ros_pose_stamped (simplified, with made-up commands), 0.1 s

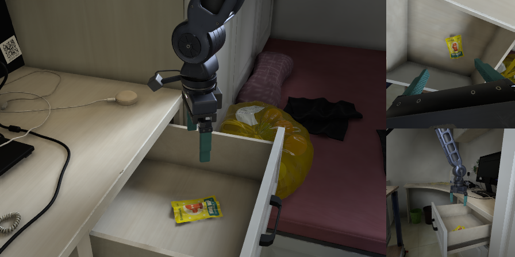R 771 -205 772, 0 0 -100, 51 -86 0, 110. Camera 550 510 1271, 26 -80 -53, -95 -31 0
pose: {position: {x: 0.7711, y: -0.2046, z: 0.7715}, orientation: {x: -0.965, y: -0.262, z: 0.001, w: 0.001}}
gripper: {position: 0.1100}

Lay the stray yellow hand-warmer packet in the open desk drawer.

pose: {position: {x: 0.7711, y: -0.2048, z: 0.7757}, orientation: {x: -0.965, y: -0.262, z: 0.001, w: 0.001}}
